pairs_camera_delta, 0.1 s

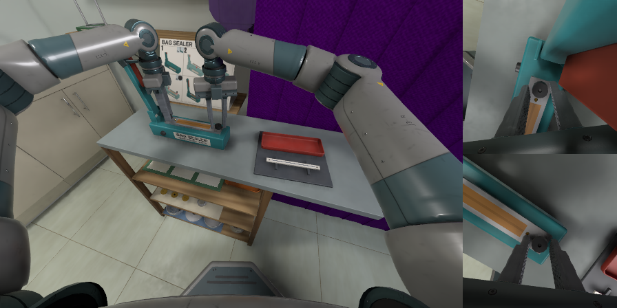R -50 -113 585, 0 68 73, 99 -11 10, 34. L -256 -159 628, 0 68 73, -15 -72 67, 34. Base. Camera 448, 0 -68 -74

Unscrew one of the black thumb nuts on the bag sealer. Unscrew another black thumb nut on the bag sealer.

R: position x=+0 y=+0 z=+0 rotation rx=-0.1 ry=+25.1 rz=+27.2 | L: position x=-1 y=+0 z=+0 rotation rx=-0.1 ry=+25.1 rz=+27.2 | base forward=+0 left=+0 turn_left=+0.0
